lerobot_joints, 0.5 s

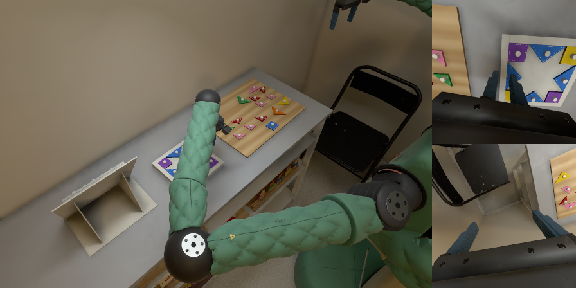R joints 120 55 -92 103 -68 108 -129, 698 -324 307, 0 0 -100, 0 100 0, 110. L joints 125 74 -118 119 100 -91 43, 626 441 73, 0 1 -100, 0 100 1, 23. Torso joints 455. Camera 5 847 912, 54 -38 -75, -58 -81 -1
{"right_j1.pos": 119.8, "right_j2.pos": 55.4, "right_j3.pos": -91.8, "right_j4.pos": 102.7, "right_j5.pos": -68.1, "right_j6.pos": 107.9, "right_j7.pos": -129.4, "right_grip.pos": 100, "left_j1.pos": 125.1, "left_j2.pos": 73.9, "left_j3.pos": -118.1, "left_j4.pos": 119.4, "left_j5.pos": 100.1, "left_j6.pos": -90.7, "left_j7.pos": 43.4, "left_grip.pos": 21, "t1.pos": 455.5}

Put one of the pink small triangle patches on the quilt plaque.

{"right_j1.pos": 119.9, "right_j2.pos": 55.4, "right_j3.pos": -91.8, "right_j4.pos": 102.7, "right_j5.pos": -68.1, "right_j6.pos": 108.0, "right_j7.pos": -129.4, "right_grip.pos": 100, "left_j1.pos": 123.7, "left_j2.pos": 63.8, "left_j3.pos": -117.4, "left_j4.pos": 122.4, "left_j5.pos": 103.2, "left_j6.pos": -85.0, "left_j7.pos": 63.3, "left_grip.pos": 21, "t1.pos": 455.0}
